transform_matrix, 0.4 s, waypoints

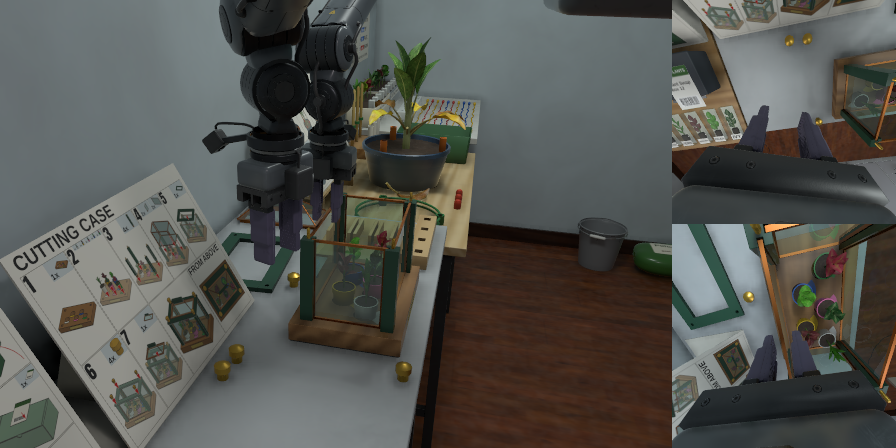R 417 -13 181, 0 0 -100, -100 1 0, 24. L 410 287 247, 0 0 -100, -35 -94 0, 42. Base. Camera 182 961 571, 20 -90 -38, -97 -23 3
right matrix: -0.011 -1.000 0.000 0.417 -1.000 0.011 0.000 -0.013 0.000 0.000 -1.000 0.181; gripper: 0.024
left matrix: 0.937 -0.350 -0.004 0.410 -0.350 -0.937 -0.002 0.287 -0.003 0.003 -1.000 0.247; gripper: 0.042
base: 0.000 0.000 0.000

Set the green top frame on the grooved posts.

right matrix: -0.012 -1.000 0.002 0.418 -1.000 0.012 0.000 -0.014 0.000 -0.002 -1.000 0.233
